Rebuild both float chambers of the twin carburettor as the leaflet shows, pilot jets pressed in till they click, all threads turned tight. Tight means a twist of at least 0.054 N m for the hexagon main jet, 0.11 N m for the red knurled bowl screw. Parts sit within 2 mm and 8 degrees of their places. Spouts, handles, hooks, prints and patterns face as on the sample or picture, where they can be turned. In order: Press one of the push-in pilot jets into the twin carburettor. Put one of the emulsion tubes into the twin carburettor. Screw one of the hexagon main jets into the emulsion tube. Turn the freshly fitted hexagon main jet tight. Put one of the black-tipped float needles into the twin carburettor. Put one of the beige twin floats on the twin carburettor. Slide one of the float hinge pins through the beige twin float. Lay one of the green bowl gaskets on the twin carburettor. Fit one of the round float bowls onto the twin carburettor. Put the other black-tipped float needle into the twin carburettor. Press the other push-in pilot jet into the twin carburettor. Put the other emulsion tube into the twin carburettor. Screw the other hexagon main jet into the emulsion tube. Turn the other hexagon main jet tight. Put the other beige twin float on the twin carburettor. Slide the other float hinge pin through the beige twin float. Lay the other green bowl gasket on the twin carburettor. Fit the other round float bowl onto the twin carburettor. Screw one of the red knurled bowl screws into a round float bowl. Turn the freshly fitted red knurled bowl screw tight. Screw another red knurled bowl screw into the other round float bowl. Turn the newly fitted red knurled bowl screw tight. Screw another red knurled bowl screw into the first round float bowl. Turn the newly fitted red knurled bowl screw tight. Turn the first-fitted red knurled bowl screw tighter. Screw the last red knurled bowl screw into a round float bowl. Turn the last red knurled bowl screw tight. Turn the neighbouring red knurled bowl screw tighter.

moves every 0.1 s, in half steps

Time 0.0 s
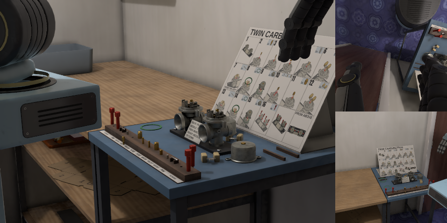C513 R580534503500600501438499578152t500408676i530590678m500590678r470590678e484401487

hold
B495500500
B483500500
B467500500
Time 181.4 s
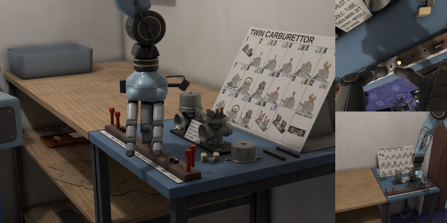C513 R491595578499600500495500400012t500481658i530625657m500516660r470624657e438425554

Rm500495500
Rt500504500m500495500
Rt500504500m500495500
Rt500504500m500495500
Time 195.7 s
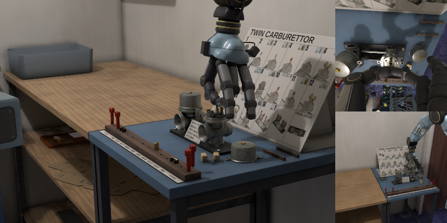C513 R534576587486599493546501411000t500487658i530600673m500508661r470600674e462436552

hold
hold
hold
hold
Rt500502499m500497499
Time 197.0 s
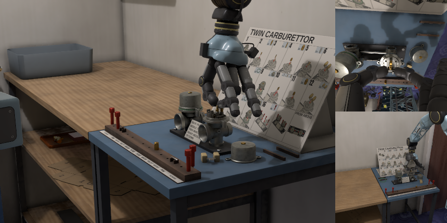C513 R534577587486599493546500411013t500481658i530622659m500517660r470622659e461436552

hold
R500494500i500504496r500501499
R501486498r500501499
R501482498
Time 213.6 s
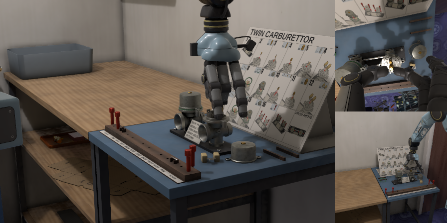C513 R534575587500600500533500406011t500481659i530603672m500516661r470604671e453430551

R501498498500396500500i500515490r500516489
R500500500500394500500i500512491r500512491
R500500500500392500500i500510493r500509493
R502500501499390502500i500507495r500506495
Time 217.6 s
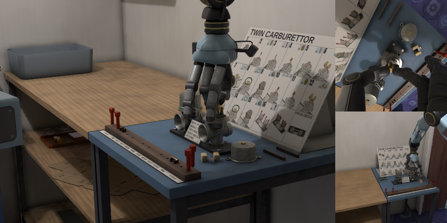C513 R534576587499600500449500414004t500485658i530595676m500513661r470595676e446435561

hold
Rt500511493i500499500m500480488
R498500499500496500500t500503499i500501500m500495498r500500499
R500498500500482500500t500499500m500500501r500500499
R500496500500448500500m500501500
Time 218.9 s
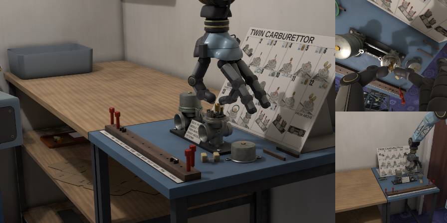C513 R534575587499600500584501445012t500481657i530620661m500517660r470617662e458428546

R502500501500392500500i500506495r500507495
R500500500500392500500i500503498r500506496
R501500498500392500500
R501500498500390500500i500503498r500501499
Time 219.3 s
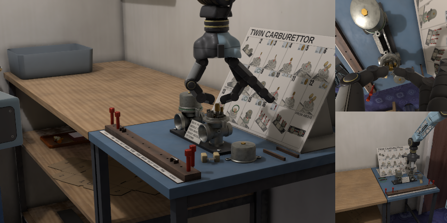C513 R534575587500600500598500517012t500481657i530624658m500517660r470625657e465426538

R500500500500390500500
R502500501499392502500
R500504500499392502500r500503497
R502508501500402500500
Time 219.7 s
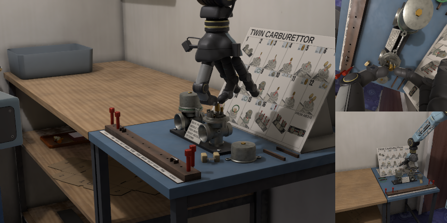C513 R534575588499600500566501575012t500481657i530624658m500517660r470621660e472426531

R500506500500438500500
R500502500500476500500
hold
hold
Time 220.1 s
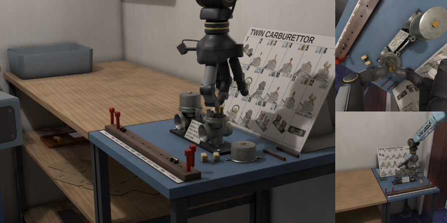C513 R534576588499600500543500590012t500481657i530624658m500517660r470622659e474427529

Ri500501499r500503497
R500500500500504500500t500503501m500496500
R498500499500508500500t500505501m500495500
R498498499502520501500m500495500r500503497
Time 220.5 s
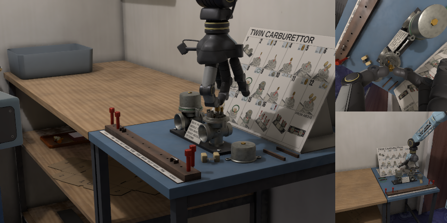C513 R534576588499600500546500589006t500484658i530623658m500514660r470622660e474427529

R498498499502536501500t500499500m500495500
R500500500500566500500t500502498i500501499m500495497r500503497
R500502500500592500500i500499500r500501499
R498500499500606500500t500504498i500499501m500495497
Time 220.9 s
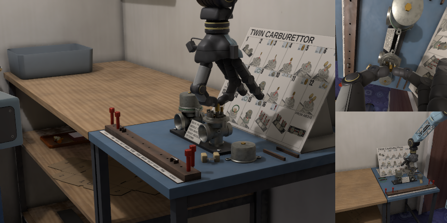C513 R534576588499600500578500563005t500484658i530622659m500513660r470620661e471426533

R498500499500608500500i500499501m500494497r500500499
R498500499500608500500t500505498i500500499m500493496r500500499
R498500499500610500500i500499501m500492496r500500499
R498500499500610500500
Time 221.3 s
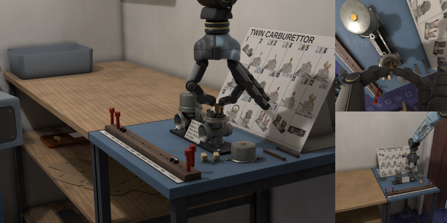C513 R534576587499600501598501483005t500485658i530620661m500513661r470615666e464427540

R498500499500608500500t500505497i500495504m500490495r500503497
R498500499500608500500t500506497i500498502m500489494r500504497
R498500499500608500500
R498500499497608501500t500507496i500499501m500487493r500504497
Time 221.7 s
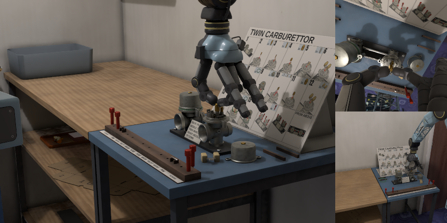C513 R534576587499600501560501420005t500485658i530618663m500513661r470616664e457429547

R498502499497608501500
R498502499500606500500t500508496i500499501m500486492r500499500
R498502499500604500500t500508495m500485491
R498502499500604500500
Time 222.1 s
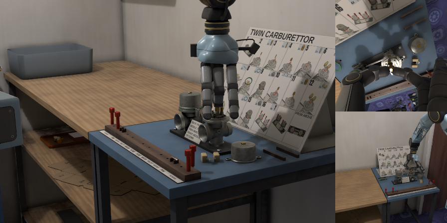C513 R534576587499600501490501401005t500485658i530616664m500513661r470615665e451432555

R498502499497602501500t500509494i500499501m500484490r500494504
R498500499498576499500m500483490r500492505
hold
R498500499500508500500t500511494i500498501m500481489r500495503
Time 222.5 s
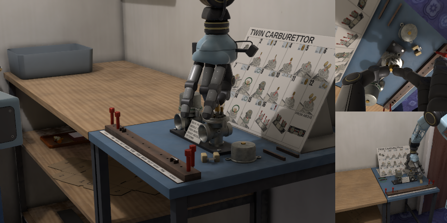C513 R534576587500600500449500414005t500485658i530615665m500513661r470608669e446435561

hold
Rt500512493i500498501m500480487r500497502
Rt500508495i500499501m500487492r500499501
R498500499500496500500t500502499i500501500m500497498r500501500
R498498499500482500500t500499500m500501500r500502499
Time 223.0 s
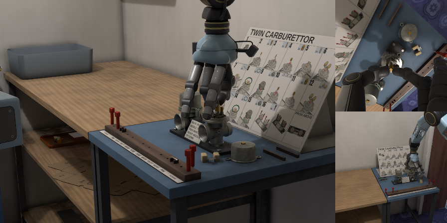C513 R534576587499600500449500414005t500485658i530614666m500513661r470606670e446435561

R498496499500446500500r500501499
R500494500500414500500t500498500m500502500
R503494499500398500500t500498500i500502498m500503500r500502498
R502496501500396500500t500497500i500505496m500503500r500510493
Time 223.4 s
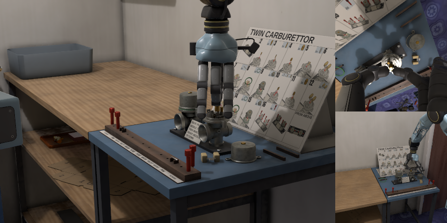C513 R534575587499600500497500400008t500483658i530613667m500514661r470607669e450432555

R500500500500396500500m500502499r500512492
R502500501500396500500i500507495r500511493
R503498499502394501500r500508494
R501498498502392501500i500505496r500505496
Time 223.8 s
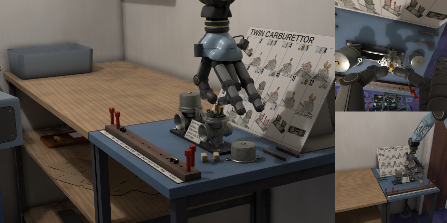C513 R534575587499600500557500418012t500481658i530617664m500516660r470620661e457429548

R500500500500392500500i500507494r500503497
R500500500500392500500r500504496
R499500502500392500500r500503497
R501500498502392501500r500504496
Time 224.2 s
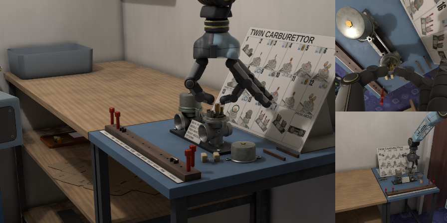C513 R534575587499600500599501489012t500481658i530624658m500516660r470622660e463427540

R500500500500392500500
R500500500500390500500
R502500501500390500500
R503504499500392500500
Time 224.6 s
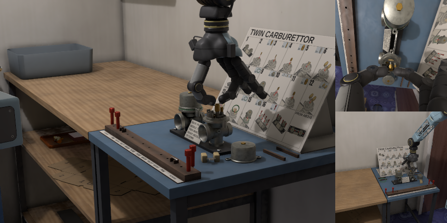C513 R534575588500600500579500561012t500481658i530624657m500516660r470622660e470426533

R500508500500402500500
R499506502499438502500
R500502500
hold
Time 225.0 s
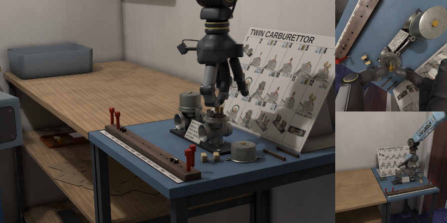C513 R534576588499600500543501590012t500481658i530624657m500516660r470622660e475427528

hold
Rt500501500r500503497
R500500500500502500500t500504500m500496500
R498500499500508500500t500505500m500495500
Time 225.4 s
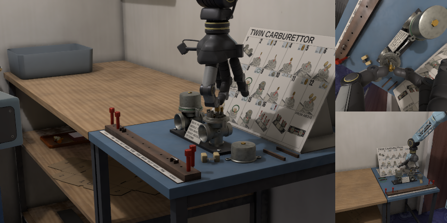C513 R534576588499600500544501590010t500482658i530624657m500516660r470621660e475427528

R498500499500520500500t500505500
R500500500500536500500t500499500m500495500
R500500500500564500500t500502498i500499501m500495497r500502498
R500500500500592500500i500498502r500501499
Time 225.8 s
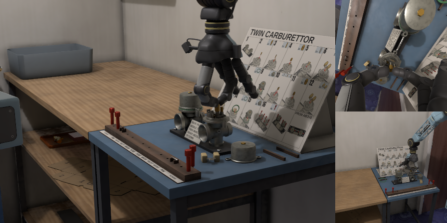C513 R534576588499600500571501570005t500484658i530624658m500512660r470620661e473427531

R499500497500606500500t500504498i500497502m500495497r500501499
R498500499501610498500t500504498i500497503m500494497r500501499
R498500499501610498500t500504498m500493496r500501499e459504543
R498500499500608500500t500504498i500495504m500492496r500500499
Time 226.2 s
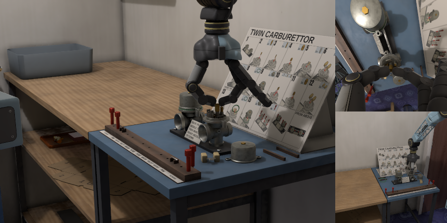C513 R534576587499600500600501501004t500485658i530621660m500513660r470618663e465427538

R498500499500608500500t500505498i500496503r500501499
R499500497500608500500m500490495r500501499
R499500497500608500500t500505497i500496503m500489494
R499502497500608500500
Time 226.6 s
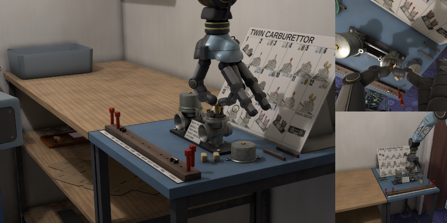C513 R534576587499600501574501433004t500485658i530616664m500513660r470614666e459428546

R498502499500606500500t500506496i500495503m500488493r500502498
R498502499497604501500
R498502499497604501500t500507496i500497502m500487492
R498502499500604500500
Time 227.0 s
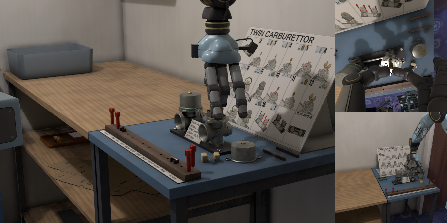C513 R534576587499600500509500400004t500485658i530611667m500512660r470611668e452432554

R498502499500604500500t500508496i500497502m500485492r500504497
R498502499500602500500
R498502499498578499500t500509495i500497502m500484490r500504497
R498502499498540499500
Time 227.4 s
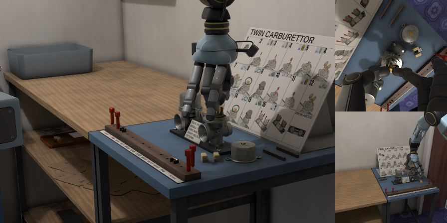C513 R534576587500600500450500413003t500485658i530608669m500512660r470612667e446435560

Rt500510494i500497502m500483489r500502499
hold
Rt500511494i500497502m500481488r500501499
Rt500508496i500499501m500486492
R498500499500496500500t500502499i500501500m500496498
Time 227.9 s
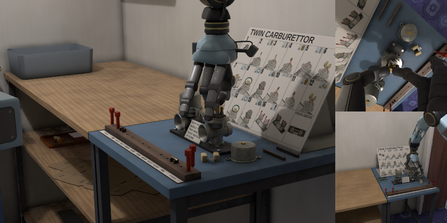C513 R534576587499600500449500414003t500485658i530606671m500512660r470613666e446436561

R498498499500484500500t500499500i500502499m500501500
R498496499500450500500i500501499
R500494500500416500500t500499500m500502500r500500501
R501494498500398500500t500498500
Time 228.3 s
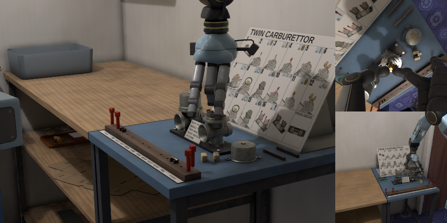C513 R533576587499600500477500403005t500484658i530607670m500513660r470614666e448433558

R503496499500394500500t500497500i500508495m500504500r500504497
R500500500500394500500i500513491m500503500r500506495
R502500501502396501500i500513490r500505496
R500498500502396501500i500510492r500505496
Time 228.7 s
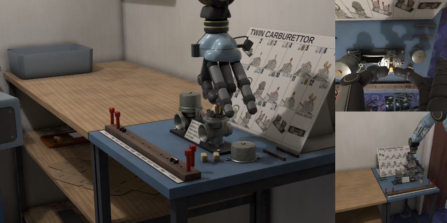C513 R534575587499600500548500412011t500482658i530618663m500516660r470616664e454429550

R500498500500394500500i500506495r500505496
R500500500500392500500i500504497
R502500501500392500500r500505495
R501500498500392500500r500504496
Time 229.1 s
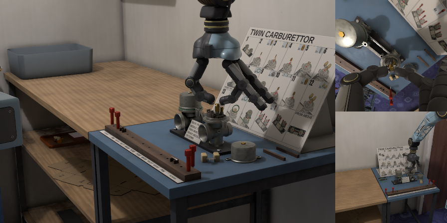C513 R534575587499600500595500469011t500482658i530624657m500516660r470621661e461427542

R500500500500390500500r500504496
R500500500500390500500i500501499r500503497
R502500501499392502500
R500500500499392502500
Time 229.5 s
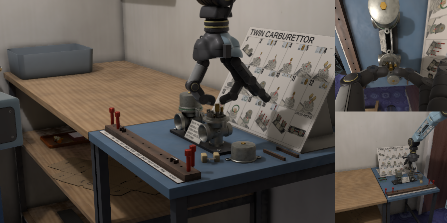C513 R534575587499600500590501543011t500482658i530623658m500516660r470619662e468426535

R500504500500392500500i500502498r500503497
R500508500502398501500r500506495
R500506500500434500500
R500502500500472500500r500505496
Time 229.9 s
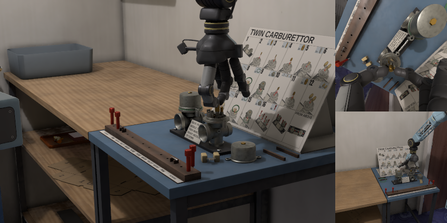C513 R534576588499600500545500589011t500482658i530623659m500516660r470622660e474427529

R499500502500496500500r500503497
hold
hold
hold
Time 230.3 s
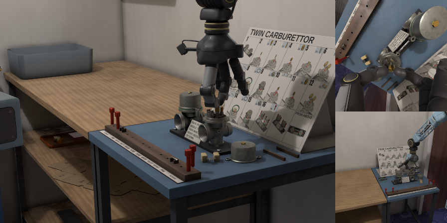C513 R534576588499600500543500590011t500482658i530623659m500516660r470624657e474427528

R498498499500504500500t500502500i500502498m500498500
R501498498500508500500t500505500m500495500
R501500498500520500500m500495500
R500500500500536500500t500504500m500495500
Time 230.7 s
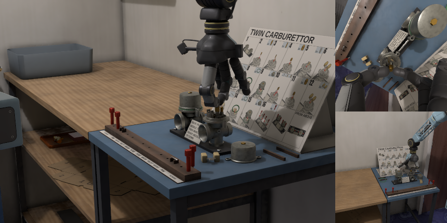C513 R534576588499600500549500587005t500485658i530622659m500513661r470625657e474427529

R500500500500566500500t500501498m500495497
R500500500500592500500t500502498i500501499r500497503
R498502499500606500500t500503498i500499500m500494496r500495504
R498500499500608500500m500494497r500494505
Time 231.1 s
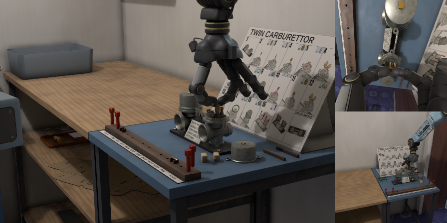C513 R534576587499600500588501547004t500485657i530620661m500513660r470623659e469427535

R498500499500608500500i500499500m500493497
R498500499500608500500t500504498m500492496r500496503
R498500499500610500500i500503498m500491496r500496503e460508546
R498502499500610500500t500505497m500490495r500496503
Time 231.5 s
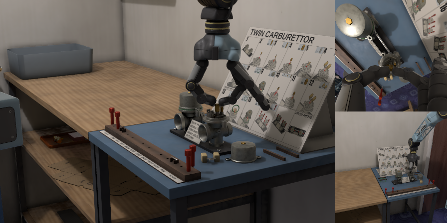C513 R534576587499600500596501474004t500485658i530615666m500513660r470617663e462427542

R498502499498608499500i500504497r500496503
R498500499498606499500t500506497i500502498m500489494
R498500499500606500500m500488494r500497502
R498502499500604500500t500507496i500499500m500488493r500497502
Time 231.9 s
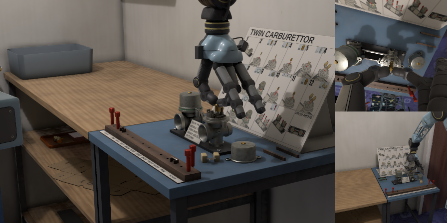C513 R534576587499600500552501415004t500485658i530617663m500513660r470613666e455430550

R498502499500604500500i500496503m500487493
R498502499498604499500t500508496i500494504m500486492r500497502
R498502499498604499500t500508495i500493505
R498502499499602502500t500509495m500485491r500497502
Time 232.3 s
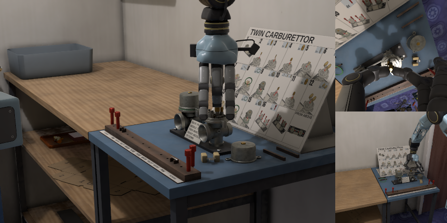C513 R534576587499600500482500402004t500485658i530612667m500512660r470610668e448434558

R498502499500578500500i500496503m500484491
R498502499500540500500
Rt500510494i500497501m500483489r500498501
Ri500498501m500482489r500497502
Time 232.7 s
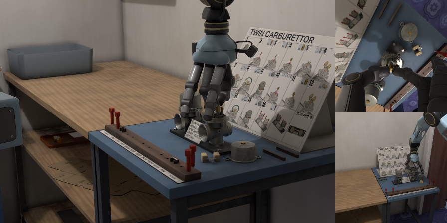C513 R534576587499600501448500414004t500485658i530608670m500512661r470608669e445436562

Rt500511493i500498501
Rt500508495m500486492
R498500499500496500500t500502499i500499500m500496498r500501499
R498498499500484500500t500499500i500501500m500501500
R498496499500450500500
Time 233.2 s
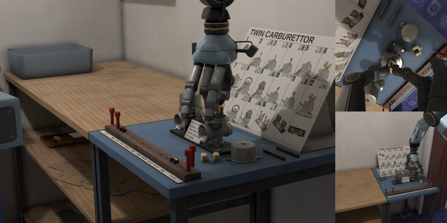C513 R534576587499600501452500413004t500485658i530606671m500512661r470606670e445435561

R501494498500416500500t500498500m500502500
R503494499500398500500t500498500i500502499m500503500r500503499
R503496499500394500500t500497500i500509493m500504500r500510494
R500498500500394500500i500511492r500512491
